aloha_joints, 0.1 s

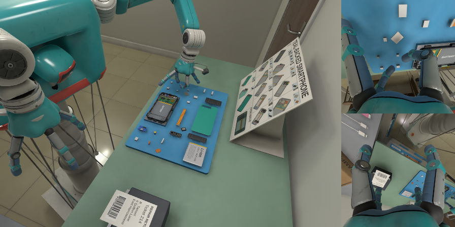R joints 88 54 -62 121 103 -97 -3, 356 -150 223, 0 0 -100, 0 100 0, 126, tips 0 -73 123, 72 0 123, 0 72 123, -72 0 123. L joints 59 96 -81 120 -81 62 2, 322 412 47, -9 -15 -98, 86 -51 0, 24, tips 0 19 111, 97 0 108, 0 -19 111, -96 0 108. Torso joints 465. Camera 692 -221 592, -38 60 -70, 81 59 6
[1.034, 1.677, -1.409, 2.092, -1.418, 1.082, 0.039, 0.19, 0.000, 0.019, 0.111, 0.097, 0.000, 0.108, 0.000, -0.019, 0.111, -0.096, 0.000, 0.108, 1.531, 0.936, -1.076, 2.112, 1.796, -1.688, -0.050, 1.00, 0.000, -0.073, 0.123, 0.072, 0.000, 0.123, 0.000, 0.072, 0.123, -0.072, 0.000, 0.123, 0.465]

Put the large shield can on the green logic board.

[1.098, 1.668, -1.486, 2.059, -1.427, 1.038, 0.177, 0.19, 0.000, 0.019, 0.111, 0.097, 0.000, 0.108, 0.000, -0.019, 0.111, -0.096, 0.000, 0.109, 1.531, 0.936, -1.076, 2.111, 1.797, -1.688, -0.051, 1.00, 0.000, -0.073, 0.123, 0.072, 0.000, 0.123, 0.000, 0.072, 0.123, -0.072, 0.000, 0.123, 0.465]
